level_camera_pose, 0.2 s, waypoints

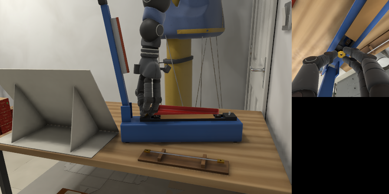R -13 248 739, -12 99 -5, 41 0 -91, 13, tips 0 -19 176, 15 17 178, -15 17 178. Base. Camera 356, -1 27 96, 100 4 0
R497562435488599495541500409013t500500500i500500500m500500500 B500500500

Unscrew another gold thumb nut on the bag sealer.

R497562435490599491567500426000t500511496i500492498m500491496
